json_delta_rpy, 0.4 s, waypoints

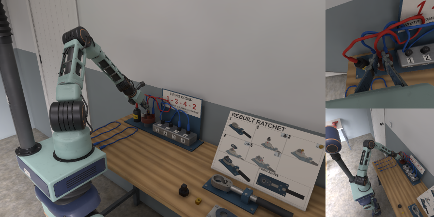R 659 228 147, 69 6 -72, 7 -100 -1, 14. Base. Camera -338 -742 737, 70 59 -40, 65 -76 1

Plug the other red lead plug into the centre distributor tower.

{"arm": {"position": {"x": -0.6, "y": 0.4, "z": -10.6}, "rotation": {"roll": 0.0, "pitch": 0.0, "yaw": -0.1}, "grip": 0.00}, "base": {"forward": 0.1, "left": 0.0, "turn_left": 0.0}}
